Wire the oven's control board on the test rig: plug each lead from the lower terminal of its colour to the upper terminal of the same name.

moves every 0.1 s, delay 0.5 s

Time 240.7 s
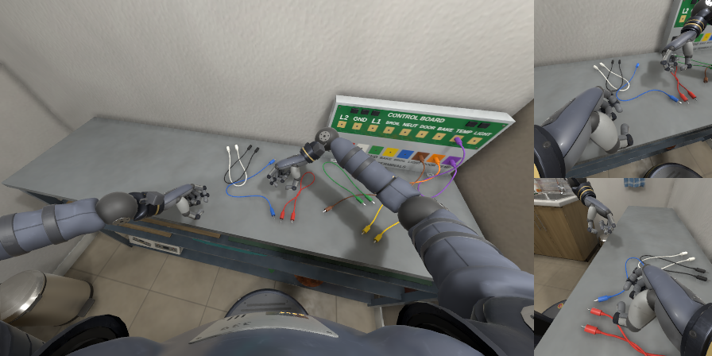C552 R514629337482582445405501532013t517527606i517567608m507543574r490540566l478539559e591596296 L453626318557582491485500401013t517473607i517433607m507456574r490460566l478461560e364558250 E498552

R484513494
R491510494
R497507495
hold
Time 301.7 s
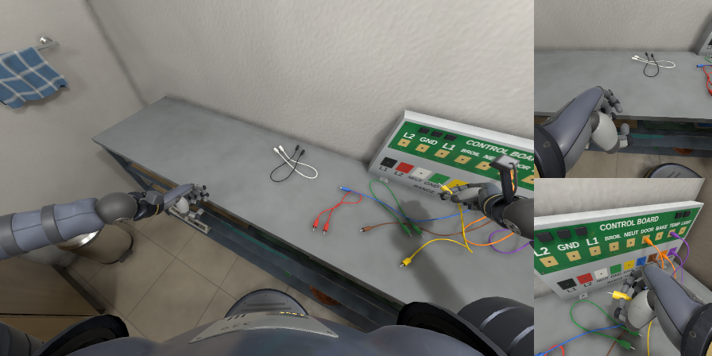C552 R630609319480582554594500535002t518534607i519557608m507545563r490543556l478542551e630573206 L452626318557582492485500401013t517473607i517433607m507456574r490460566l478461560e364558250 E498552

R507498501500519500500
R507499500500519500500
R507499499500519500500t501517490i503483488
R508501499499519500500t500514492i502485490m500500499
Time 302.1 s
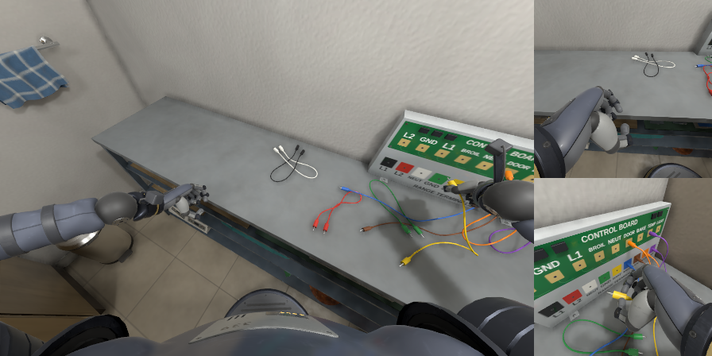C552 R635606322496582558600500507002t518534607i519557608m507545563r490543556l478542551e636566217 L452626318557582492485500401013t517473607i517433607m507456574r490460566l478461560e364558250 E498552

R512505502499518500500
R519509505500515500500
R526517508500509500500
R530524510
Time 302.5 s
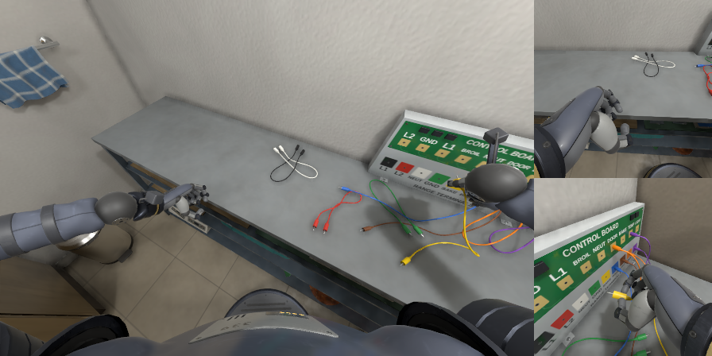C552 R640605323514582556597500475002t518534607i519557608m507545563r490543556l478542551e639558229 L452626318557582492485500401013t517473607i517433607m507456574r490460566l478461560e364558250 E498552

R529529508t501515491i503484489
R527532506t501518489i503482487
R521532506t501521487i504479485
R516528506t502524484i505477482
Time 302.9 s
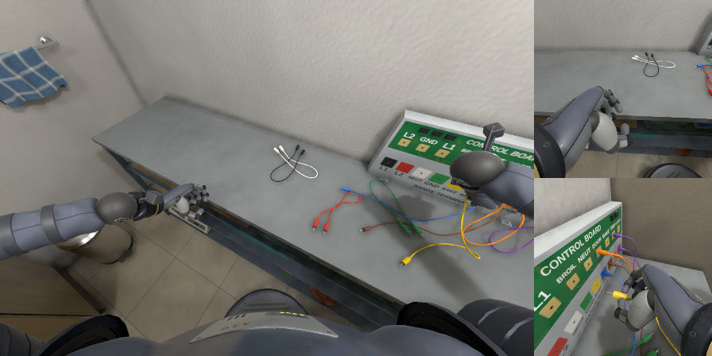C552 R646607323528582550587500451002t518534607i519557608m507545562r490543556l478542551e639553239 L453626318557582492485500401013t517473607i517433607m507456574r490460566l478461560e364558250 E498552

R511521506t503526482i506475479e498503512 Le501500500
R507514506t503529479i506473476e497504509
R503507503t503527480i507475477e498502505
Rt502523484i506477481m500501499r499501499l500500499e499500501
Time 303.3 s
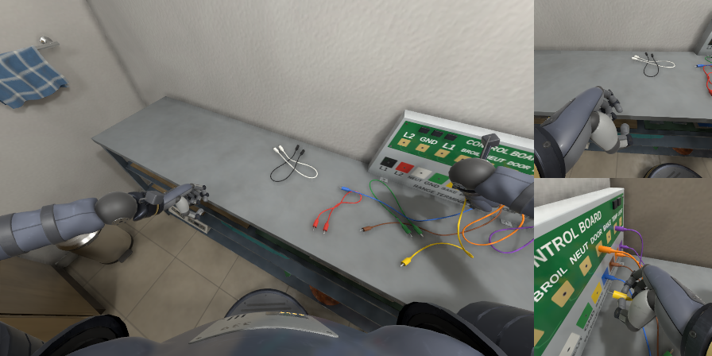C552 R657617326530582549586500448002t518534607i519557608m507545562r490543556l478542551e639552244 L452626318557582492485500401013t517473607i517433607m507456574r490460566l478461560e364558250 E498552

Rt501519488i505480485m500501498r499501498l500501498
Rt500515491i504484489
Rt500513492i503485490m499500500
Rm500500501r500500501l501499501
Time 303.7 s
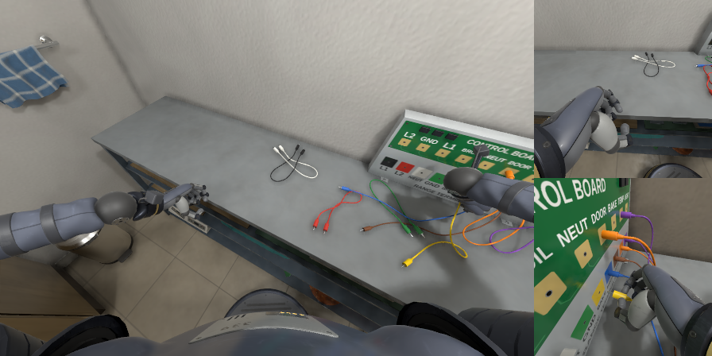C552 R664628329529582549586500449001t519535607i518557608m507545562r490543556l478542551e638552250 L452625318557582491485500401013t517473607i517433607m507456574r490460566l478461560e364558250 E498552

hold
hold
R500500501
R500502505
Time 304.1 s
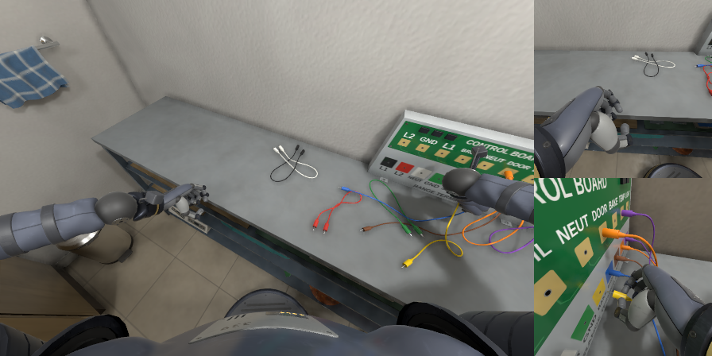C552 R664629330529582549586500449002t518534607i518557609m507546561r490544554l477543549e638553250 L452626318557582492485500401013t517473607i517433607m507456574r490460566l478461560e364558250 E498552

R501504509
R502503508
R502501506
R502500504
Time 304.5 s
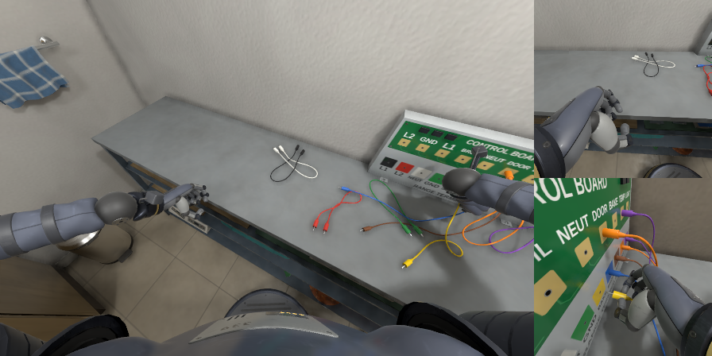C552 R664629330529582549586500449002t518534607i519557609m507546561r490543555l478542550e638553250 L452626318557582492485500401013t517473607i517433607m507456574r490460566l478461560e364558250 E498552

R502499503m500499501
R502499502
Rt501517490i503483487
R500500502t500514493i502485490
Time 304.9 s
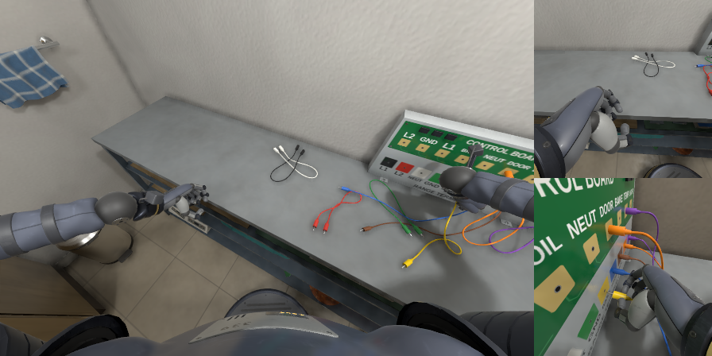C552 R664630332529582549586500449002t518534607i519557609m507546561r490544555l478542550e637553253 L452626318557582491485500401013t517473607i517433607m507456574r490460566l478461560e364558250 E498552

R500500501
hold
Rt501517490i503483487
Rt501514492i503485489
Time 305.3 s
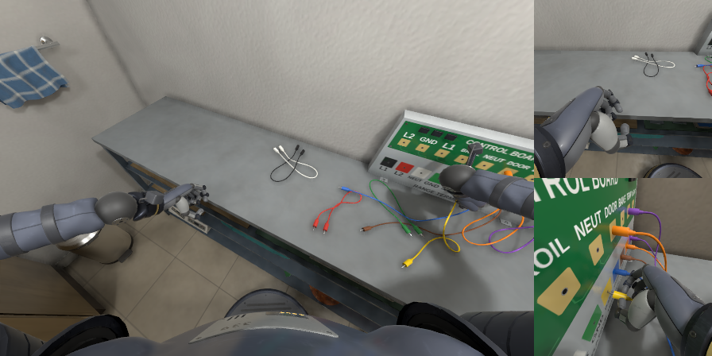C552 R665630334529582549586500449002t518534607i519557609m507545562r490544555l478542550e637553255 L453626318557582492485500401013t517473607i517433607m507456574r490460566l478461560e364558250 E498552

hold
Ri503485490
hold
Rt501513493i503486490
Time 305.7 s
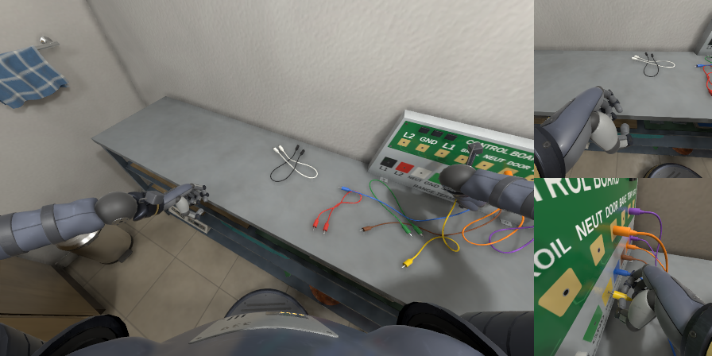C552 R665630334529582549586500449002t518534607i519557609m507545562r490544555l478542550e637553255 L452626318557582492485500401013t517473607i517433607m507456574r490460566l478461560e364558250 E498552

R500499501t501511494i503487491
R501498502t501510495i503488492
R501497504t500510495
R502496505t501512494i503487491
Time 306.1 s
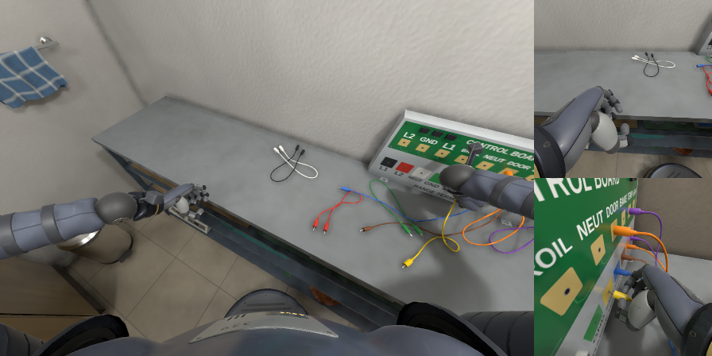C552 R665630334529582549586500449002t518534607i518557608m507545562r490544555l478542550e637553255 L453626318557582492485500401013t517473607i517433607m507456574r490460566l478461560e364558250 E498552

R502497506501501500500t501514493i503486490
R502499507501502500500t503515492i504484489
R503500509502502499500t503517491i504483487
R503499509502502498500t504518490i504481486
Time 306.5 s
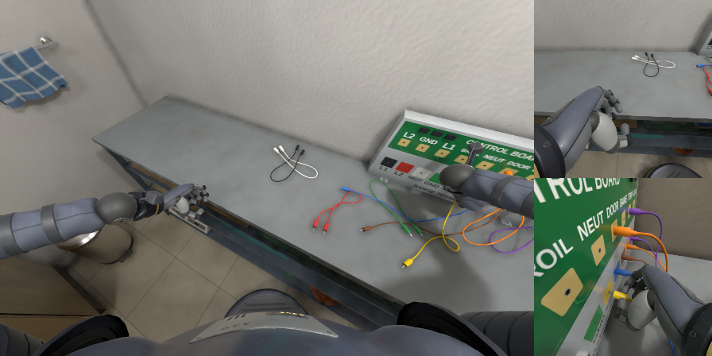C552 R665630334529582549586500449002t518534606i518557608m507545562r490544555l478542550e637553255 L452626318557582492485500401013t517473607i517433607m507456574r490460566l478461560e364558250 E498552

R503500508502502499500t504519489
R503500509502502499500
R503500508t505518490
R502500507t504519489i504481487
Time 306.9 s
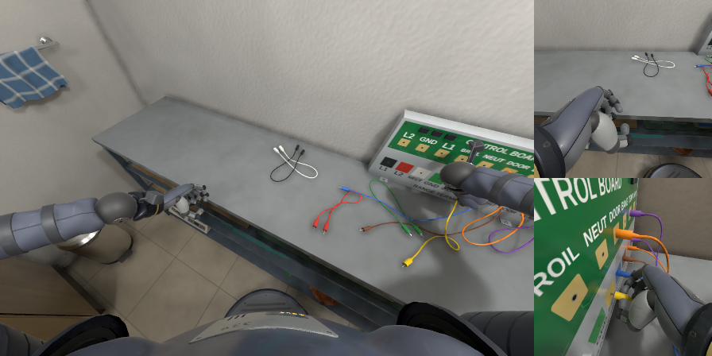C552 R666629335530582549585500447002t516534606i519557608m507545562r490544555l478542550e637553256 L453626318557582492485500401013t517473607i517433607m507456574r490460566l478461560e364558250 E498552

hold
hold
hold
hold
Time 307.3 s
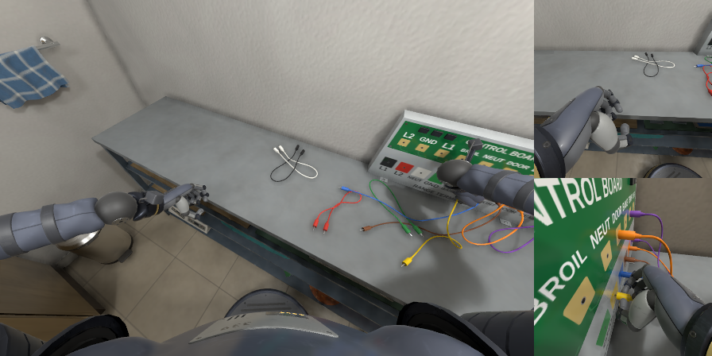C552 R667629338533580550583500444001t515534606i518557608m507545562r490544555l478542550e636553259 L453626318557582492485500401013t517473607i517433607m507456574r490460566l478461560e364558250 E498552

hold
R501500506t505523486i505478484
R502499507t505524485i505477483
R502499508
R502500509
R502500509
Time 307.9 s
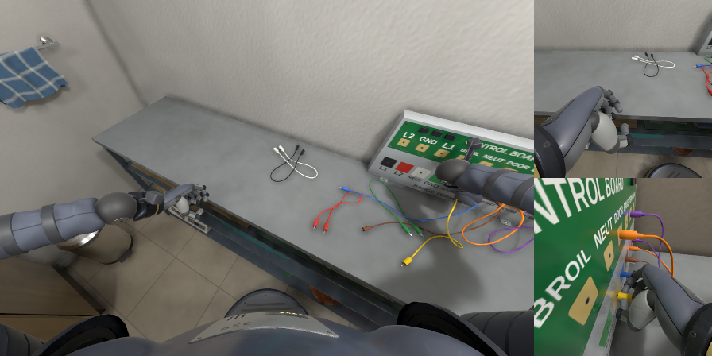C552 R667629338534580550583500444001t515534606i518557608m507545562r490544555l478542550e636553260 L453626318557582492485500401013t517473607i517433607m507456574r490460566l478461560e364558250 E498552

hold
hold
hold
hold
R502500508
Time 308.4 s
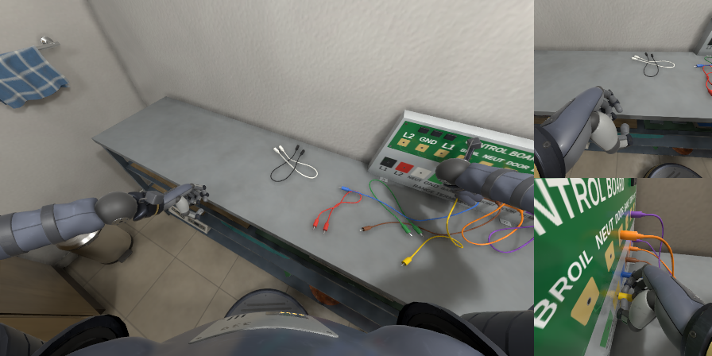C552 R668629339534580550583500444001t514535606i518557609m507545562r490544555l478542550e636553261 L453626318557582492485500401013t517473607i517433607m507456574r490460566l478461560e364558251 E498552

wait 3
R502500509499499498500t508526482i507473478
R503500510497499495500t508527481i507473477
R503500510497499494500
R503500511498500495500e496506509
R504500511501500502500
R504500511505499508500
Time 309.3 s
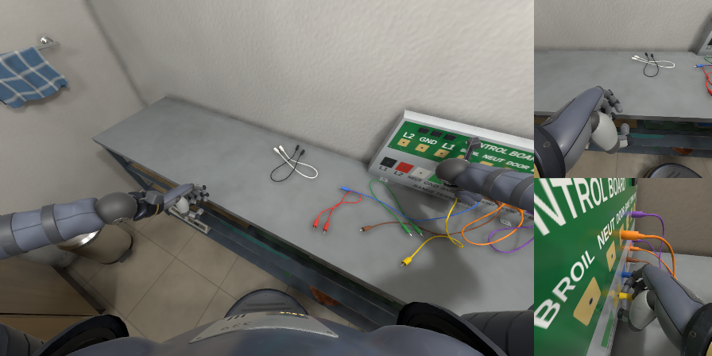C552 R668629339534580550583500444001t513535605i518558609m507545562r490544555l478542550e636553261 L453626318557582492485500401013t517473607i517433607m507456574r490460566l478461560e364558251 E498552

R503499507507499511500
R503499507506499511500
R502500508501499503500
R502500508497499494500
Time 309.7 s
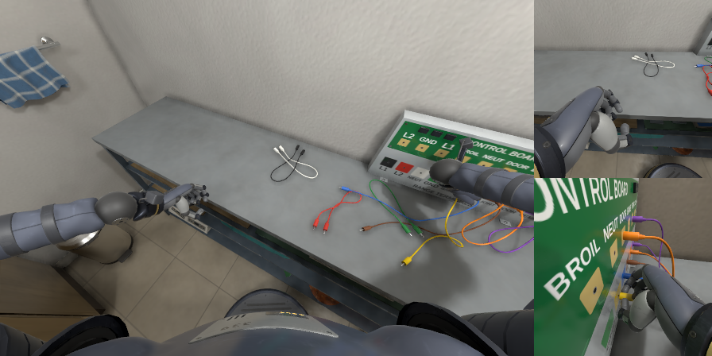C552 R668629339539579547583492444001t513536605i518558609m507545562r490544555l478542550e635555264 L453626318557582492485500401013t517473607i517433607m507456574r490460566l478461560e364558251 E498552

hold
R502500508499500498500
hold
hold
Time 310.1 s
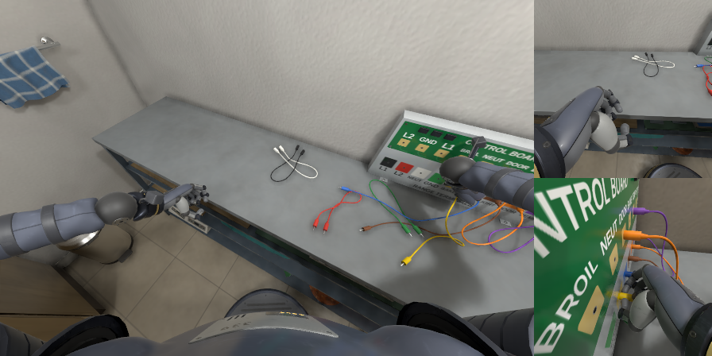C552 R668629340529580553583507444001t513536606i518558609m507545562r490544555l478542550e637554259 L453626318557582492485500401013t517473607i517433607m507456574r490460566l478461560e364558251 E498552

hold
Rt508524484i506474481
Rt507520488i505477485
Rt506516491i504481488
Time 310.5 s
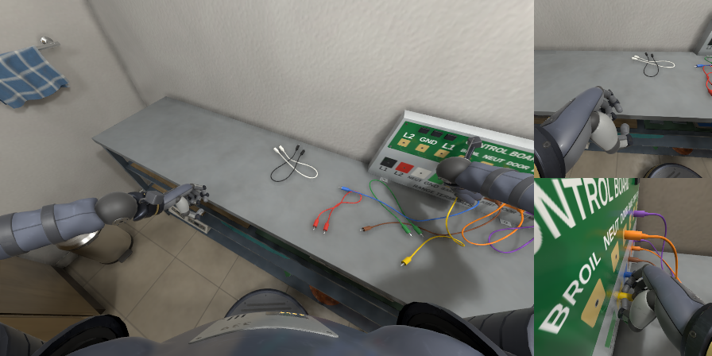C552 R668629340533580550583501444000t513536605i518558609m507545562r490544555l478542550e636555261 L453626318557582492485500401013t517473607i517433607m507456574r490460566l478461560e364558251 E498552

Rt506515492i504483489
R501500506t506513493i503484490
R501500504t506513494i503485491
Rt505508496i502490494m500499503r500499502l500499501
Rt504501499i500499497m500499506r500498506l501498505
Rt504495502i499506499m499499510r501496507l501498508
Rt503493502i499507499m499500509r500498508
Rt502493502i499506500m500499505r500499506
Rt503494501i499503500m500500504r500501505l500500502
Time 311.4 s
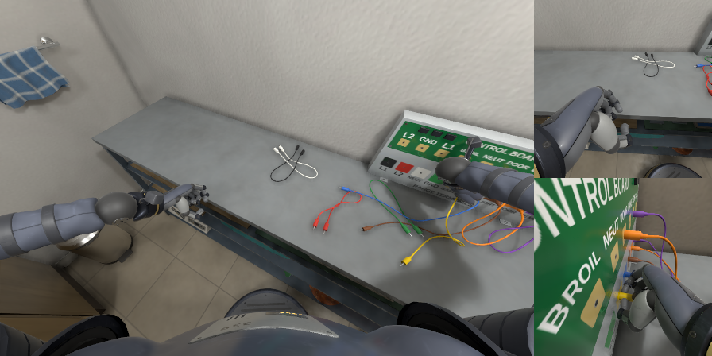C552 R668629339533580550583501444001t514535606i519558609m507545562r490544555l478542550e636555260 L453626318557582492485500401013t517473607i517433607m507456574r490460566l478461560e364558250 E498552

Ri500500501m500501504r500501504
R500502502t504493501i500502500
R494496497500499500500m500501505
R488491490500498500500
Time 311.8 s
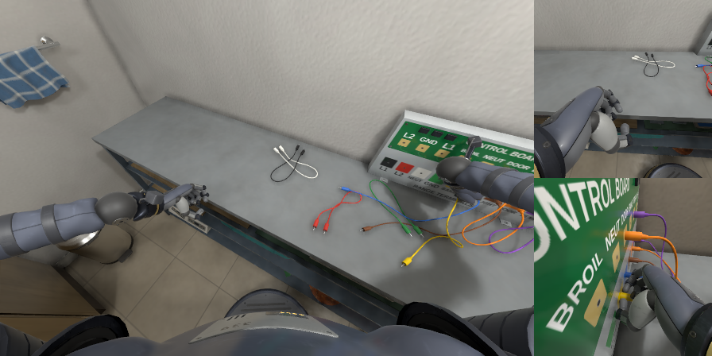C552 R668629340533580550583501444005t516533606i518563607m506543570r490540563l479539557e636555260 L453626318557582492485500401013t517473607i517433607m507456574r490460566l478461560e364558250 E498552

R480488483500493500500t501499500m500500501r500500499
R474488480500487500500t499502500m500500498r500500498
R474491481500484500500t498503500
R476494485500482500500
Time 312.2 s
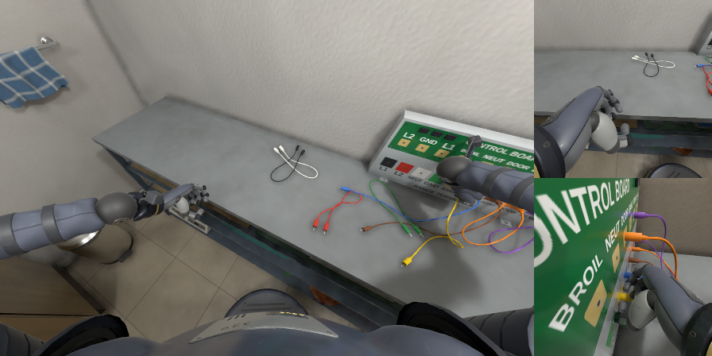C552 R668628340533580550583501444011t516528606i518566608m506543573r490540568l478539559e636555260 L453626318557582492485500401013t517473607i517433607m507456574r490460566l478461560e364558250 E498552

R477497488500481500500
R477497489500482500500
R476496489500482500500
R475496489499481500500
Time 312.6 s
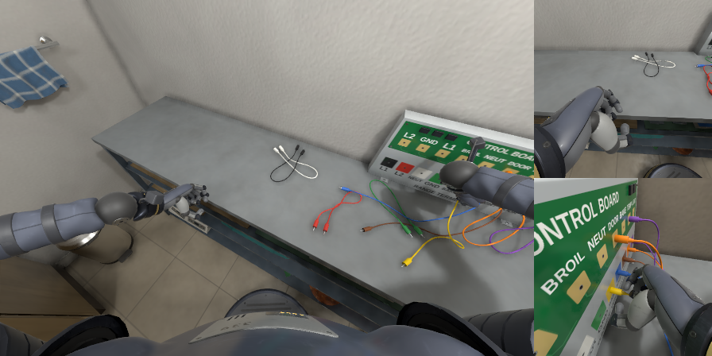C552 R661625334529580553587501451017t519524607i517567608m506544577r490541568l478539559e638553249 L452626318557582491485500401013t517473607i517433607m507456574r490460566l478461560e364558250 E498552

R474497489499481500500e497500472
R474498491500482500500e497501474
R474499492500482501500
R474499492500482501500
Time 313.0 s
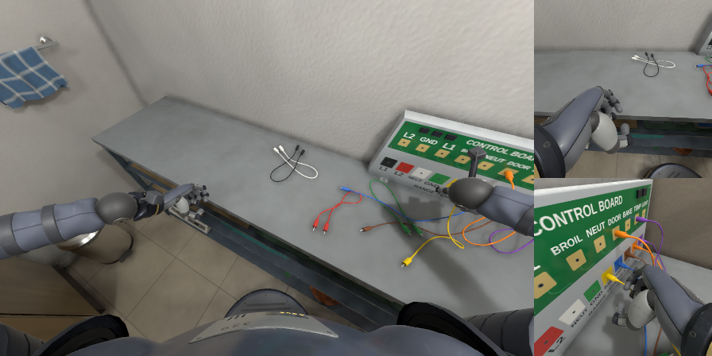C552 R649622328513580559598500478014t518526607i517567608m506544575r490541567l478539559e639552236 L452626318557582491485500401013t517473607i517433607m507456574r490460566l478461560e364558250 E498552

R474499491500482500500
R474498492500481500500
R473499493500481500500
R473499495500482500500
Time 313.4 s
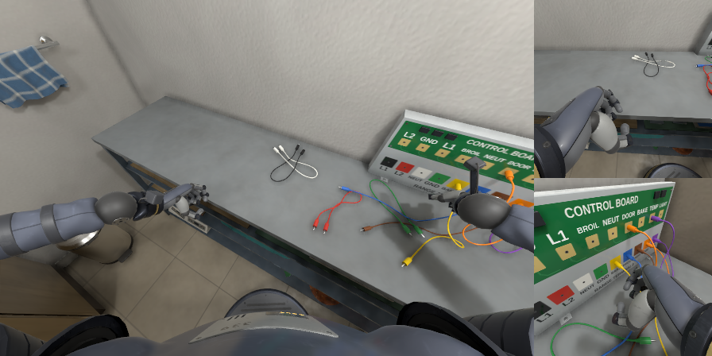C552 R638620324499580559600500502014t518526607i517567608m506544575r490541567l478539559e639552225 L453625318557582492485500401013t517473607i517433607m507456574r490460566l478461560e364558250 E498552

R473500495499482500500
R473500496499482500500
R472500496500482500500
R472500496500481500500
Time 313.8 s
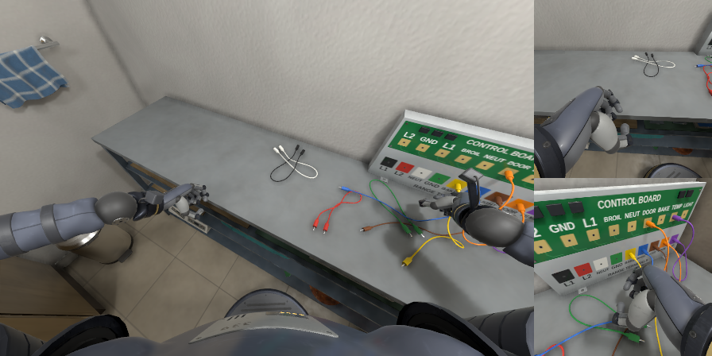C552 R625620320481581556595500532014t518526607i517567608m506544575r490541567l478539559e637550216 L452626318557582492485500401013t517473607i517433607m507456574r490460566l478461560e364558250 E498552

R472500497500481500500
R472501498500482500500
R472501498500482500500
R472501499500482500500
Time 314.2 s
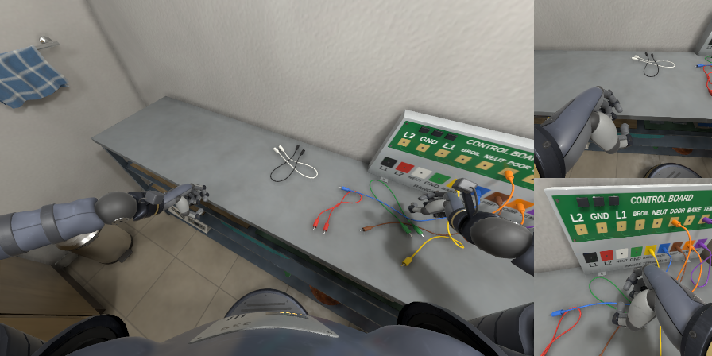C552 R613620318467581548582500557014t518526607i517567608m506544575r490541567l478539559e636548213 L452626318557582492485500401013t517473607i517433607m507456574r490460566l478461560e364558250 E498552

R472501500500482500500
R472501500500481500500
R472501501500481500500
R470501502500482500500
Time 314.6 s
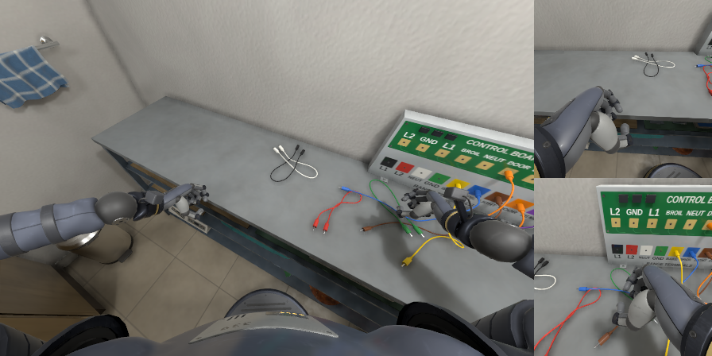C552 R600620316455581537564500577014t518526607i517567608m506544575r490541567l478539559e636546214 L453626318557582492485500401013t517473607i517433607m507456574r490460566l478461560e364558250 E498552

R464502503500484500500
R457503503500486500500
R452504505500491499500
R449503507
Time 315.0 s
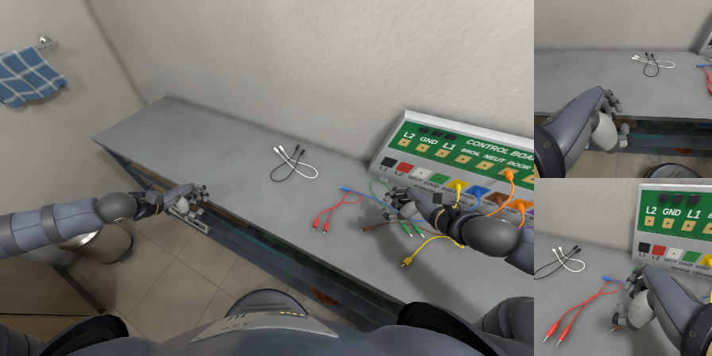C552 R589620316448581526544500590014t518526607i517567608m506544575r490541567l478539559e638544220 L453626318557582492485500401013t517473607i517433607m507456574r490460566l478461560e364558250 E498552

R448503510500500500500
R449504513
R452505515e487528553
R457505516e483525550
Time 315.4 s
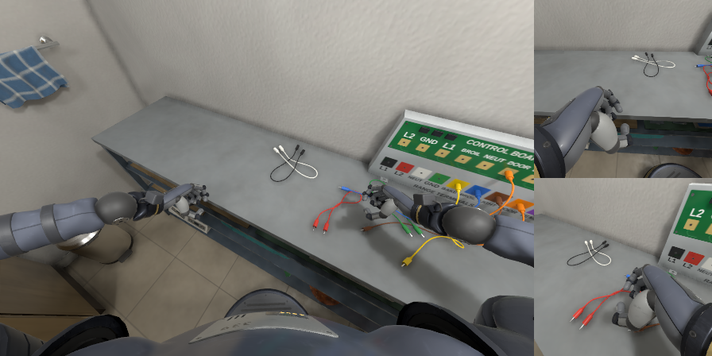C552 R572621316443582510517500598014t518526607i517567608m506544575r490541567l478539559e639546231 L452626318557582492485500401013t517473607i517433607m507456574r490460566l478461560e364558250 E498552

R464504516e482520543
R472503515
R485502509
hold
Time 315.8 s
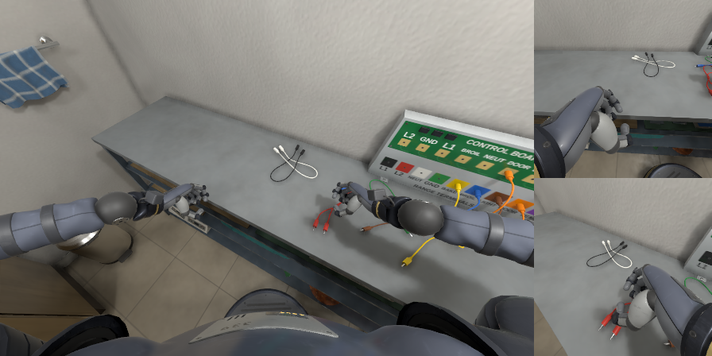C552 R550623320443582508514500599014t518526607i517567608m506544575r490541567l478539559e638558250 L452625318557582492485500401013t517473607i517433607m507456574r490460566l478461560e364558250 E498552

hold
R500499499
hold
B500500499
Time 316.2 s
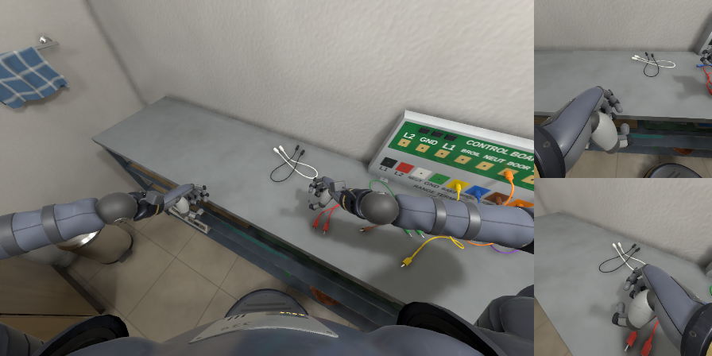C552 R535625326443582508514500599014t518526607i517567608m506544575r490541567l478539559e631567268 L452626318557582492485500401013t517473607i517433607m507456574r490460566l478461560e364558250 E498552

R500500500 B497500490
B492500473
R502500498 L502499499 B486501455
B482501442
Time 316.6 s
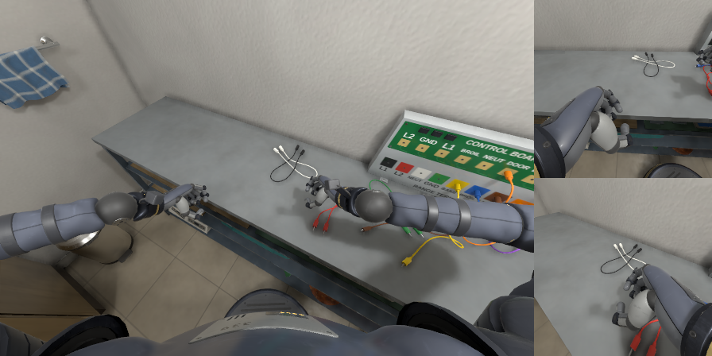C552 R533625328443582508515500599014t518526607i517567608m506544575r490541567l478539559e630568270 L452626318557582492485500401013t517473607i517433607m507456574r490460566l478461560e364558250 E498552

R503499498 B481501438
B482501441
B485501450
R498500501 B489500466
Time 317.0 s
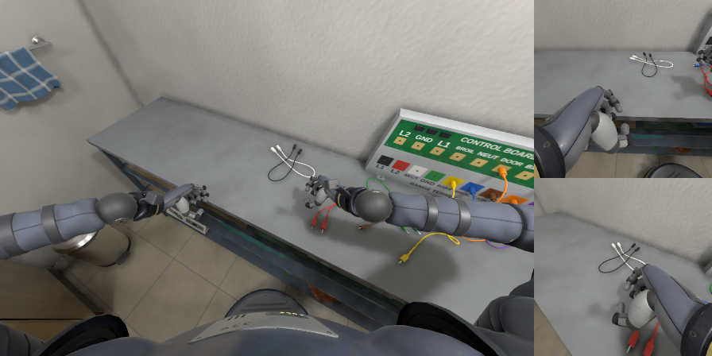C552 R533625327443582508515500599014t518526607i517567608m506544575r490541567l478539559e630568269 L453626318557582491485500401013t517473607i517433607m507456574r490460566l478461560e364558249 E498552

B495500485
R498500501 L498501501
L498501501
hold
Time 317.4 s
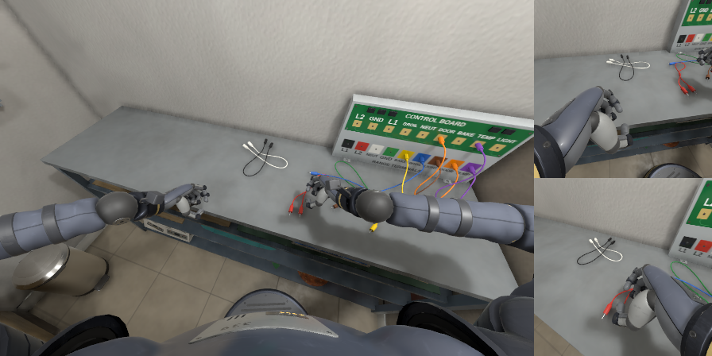C552 R533625328443582508515500599014t518526607i517567608m506544575r490541567l478539559e630568270 L453626318557582492485500401013t517473607i517433607m507456574r490460566l478461560e363558251 E498552

R500500500
hold
hold
hold
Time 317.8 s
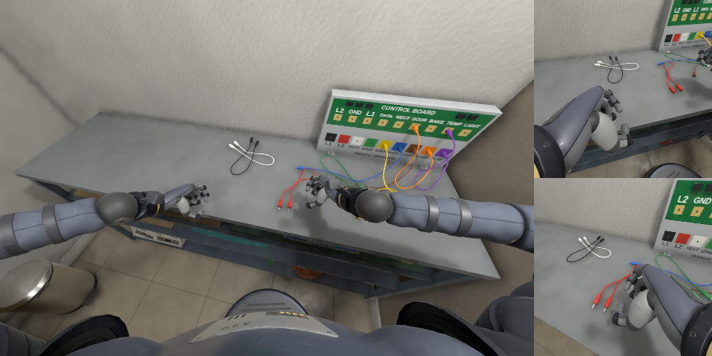C552 R533625328443582509515500599014t518526607i517567608m506544575r490541567l478539559e630568270 L453626318557582492485500401013t517473607i517433607m507456574r490460566l478461560e364558250 E498552

R511499502500498500500
R523498504500495500500
R530499505500489500500
R530500505500485500500
